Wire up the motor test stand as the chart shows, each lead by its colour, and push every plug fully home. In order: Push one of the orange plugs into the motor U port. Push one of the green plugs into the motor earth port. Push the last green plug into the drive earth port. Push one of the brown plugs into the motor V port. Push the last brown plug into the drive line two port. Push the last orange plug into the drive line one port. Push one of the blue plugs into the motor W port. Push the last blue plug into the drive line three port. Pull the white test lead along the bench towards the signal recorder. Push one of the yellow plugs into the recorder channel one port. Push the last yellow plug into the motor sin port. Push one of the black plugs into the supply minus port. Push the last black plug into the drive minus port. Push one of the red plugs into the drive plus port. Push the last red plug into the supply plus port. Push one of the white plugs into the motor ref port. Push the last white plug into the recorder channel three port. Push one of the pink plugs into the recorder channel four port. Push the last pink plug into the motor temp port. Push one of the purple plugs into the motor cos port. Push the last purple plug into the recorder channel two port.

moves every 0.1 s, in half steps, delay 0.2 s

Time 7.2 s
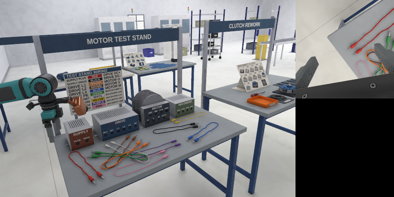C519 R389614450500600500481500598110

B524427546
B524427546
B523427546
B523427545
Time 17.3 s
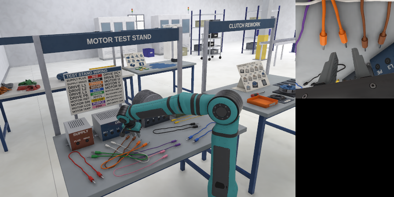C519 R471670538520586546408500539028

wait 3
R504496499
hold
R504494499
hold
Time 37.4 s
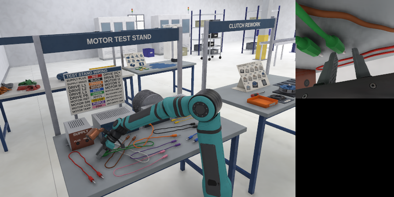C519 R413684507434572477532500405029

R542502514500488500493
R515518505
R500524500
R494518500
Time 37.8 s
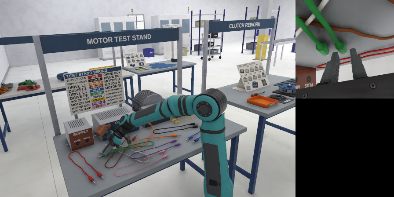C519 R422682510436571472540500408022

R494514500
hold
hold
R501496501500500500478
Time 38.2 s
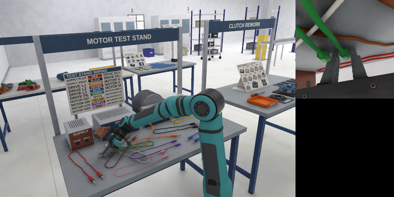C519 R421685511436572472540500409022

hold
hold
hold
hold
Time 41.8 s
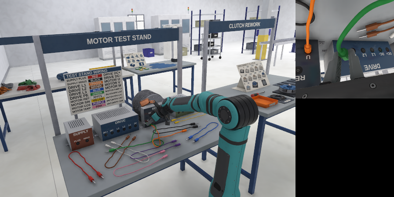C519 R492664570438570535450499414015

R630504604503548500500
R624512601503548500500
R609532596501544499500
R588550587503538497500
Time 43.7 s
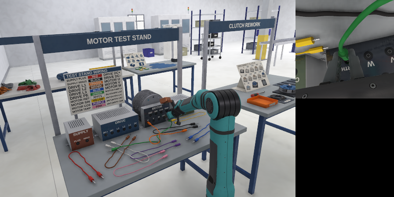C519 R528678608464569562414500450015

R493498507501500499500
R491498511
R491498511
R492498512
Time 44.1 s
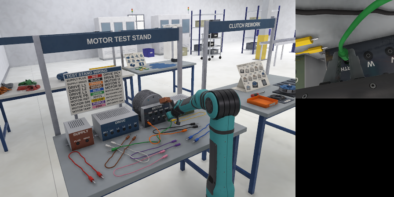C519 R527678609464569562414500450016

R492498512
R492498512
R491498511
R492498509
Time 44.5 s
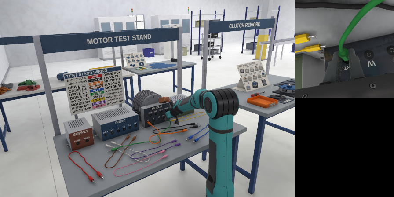C519 R526678612464569563413501450016

R491498511
R491498514
R491498514
R491498514
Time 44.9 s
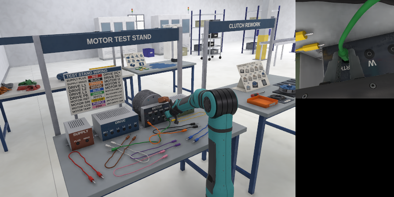C519 R525678613464569563413501450016

R488498516
R486498518
R486498520
R486498518
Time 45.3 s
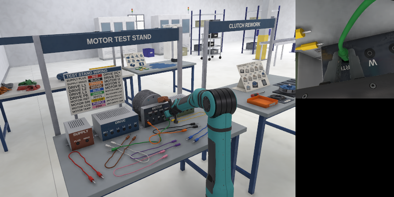C519 R524678615465570562413501450016

R486498518
R489498515
hold
R489498512
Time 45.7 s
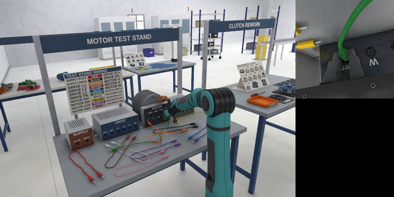C519 R523678617465570562413501450016

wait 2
R494498505503500500490
R497498500500500500511
R499498499
R499498496500500500500
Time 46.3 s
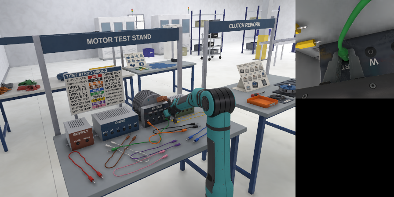C519 R523678617465570562413501450016

R500496497
hold
hold
hold
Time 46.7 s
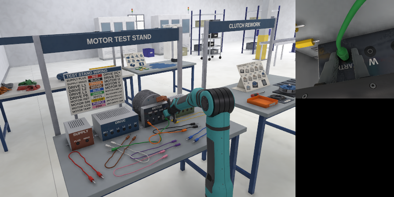C519 R522678617465570562414501450027

hold
R505486490
R510474481499500501494
R508452464499496501500
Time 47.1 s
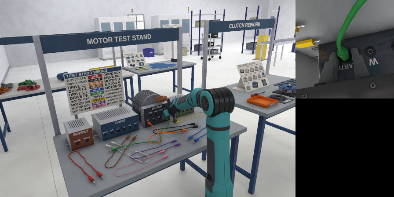C519 R522678617465571562413501450027

R499436445497488500500
R472434426497476497500
R443442412495464497500
R414462400493454495500
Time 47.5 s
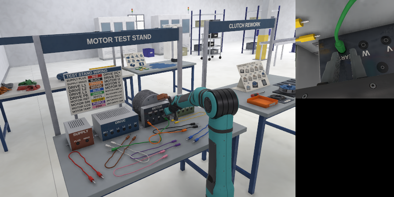C519 R523671611463571560415500447021

R397478393493448495500
R389490390493444493500
R385496386493442493500
R384498384493442493500
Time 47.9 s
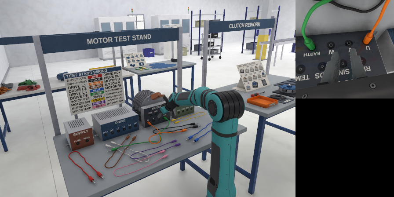C519 R512665598453574549428501430021

R384500384493442493500
R385498386493442493500
R385498386493442493500
R386498384496442493500
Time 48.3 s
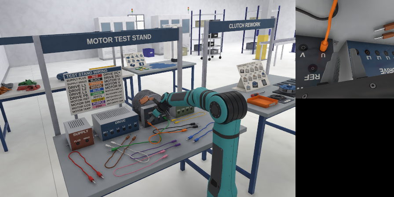C519 R493665580445578530454501411021

R385500383496442493500
R385500383498442491500
R385500383498442491500
R386500384498442491500
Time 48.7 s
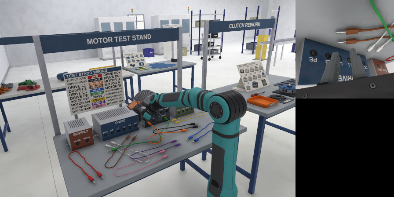C519 R472665559442581508488501401021

R389502384499442490500
R393512389500442492500
R400522396500446492500
R420528416500456494500
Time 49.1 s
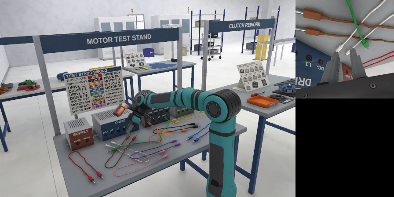C519 R453665541448585490520501402021

R441528437499466496500
R467520463
hold
R496502493500496500500
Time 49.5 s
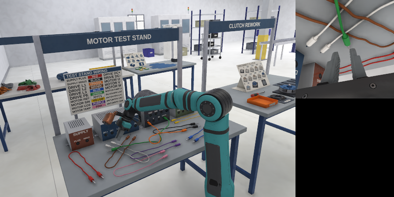C519 R441669528455587479543500410021

hold
hold
hold
hold
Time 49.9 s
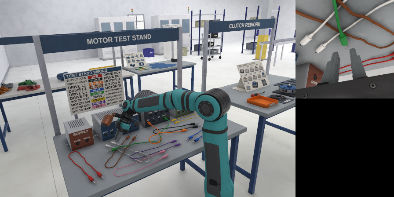C519 R439670526456587477546500411021

R503498500
R504498502
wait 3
R496510496500496500510
R489522491499492501500
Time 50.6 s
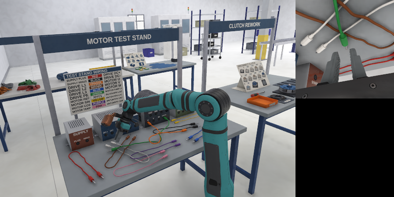C519 R440670527456587477546500411021

R480542486499488501500
R477554483499486501500
R480556486500488500500
R486550491
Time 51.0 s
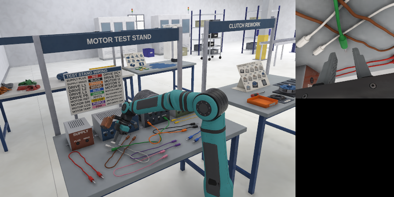C519 R437675525457587475550500413031

R495536494
R499522496
hold
R501504499
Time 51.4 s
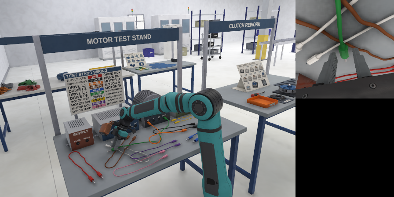C519 R435683524458587473553500415031

hold
R501498499500500500469
hold
hold
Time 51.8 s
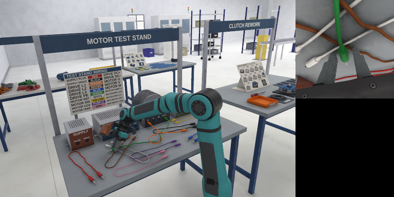C519 R435684524458587473553500415030

hold
hold
hold
hold
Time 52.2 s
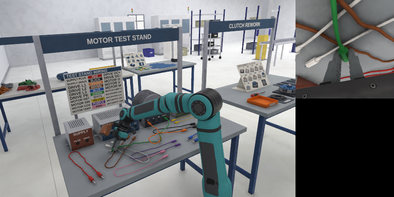C519 R435684524458587473553500415015

R501484499501500501500
R503470500501502501500
R507446505501508501500
R513430512500518500500
R523420525499534501500
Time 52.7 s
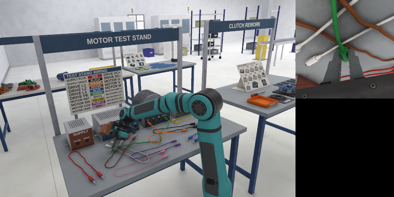C519 R435683524458587474553500415015

R532420536500548503500
R544434549500560503500
R553448557501566501500
R560468567501568501500
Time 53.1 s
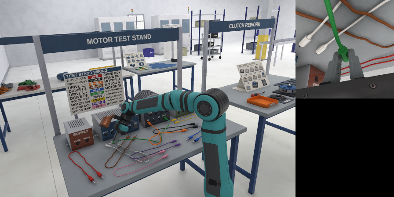C519 R437673526455587478542500409015

R564482572501570501500
R568492576501570501500
R571496576501570501500
R571498576501570501500
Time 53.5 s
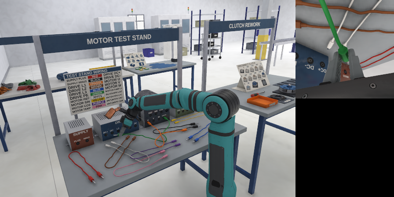C519 R446665537449586498502499400015

R572498575503570500500
R573500577503570500500
R572500575503570500500
R572506575503570500500
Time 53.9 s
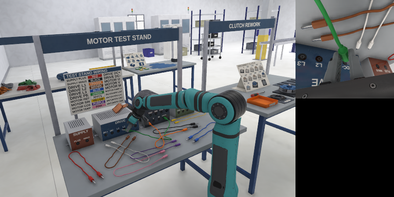C519 R457665550451586518464499407015

R569516572503568500500
R558530569503562500500
R543542563503554500500
R521548559503538500500
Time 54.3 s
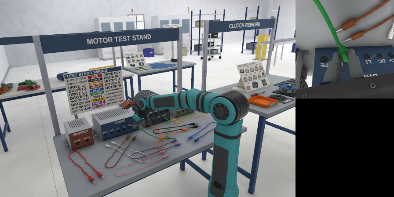C519 R468665561460585534434499425015

R501548552501524499500
R492538539
R490524528
hold
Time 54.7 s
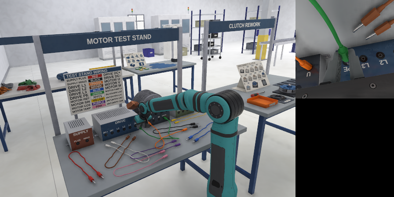C519 R474673572471585545415499447015

hold
R500500500
hold
hold
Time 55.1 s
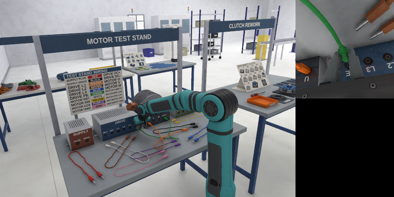C519 R472677576473585545414500449015

hold
hold
hold
R500498497
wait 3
R500496500500500500505
R500496503
R498496507503500500500
R497496511
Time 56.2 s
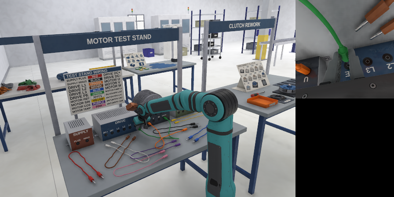C519 R472677576473585545414500449016

R494496511
R492498512
R492498512
R492498512
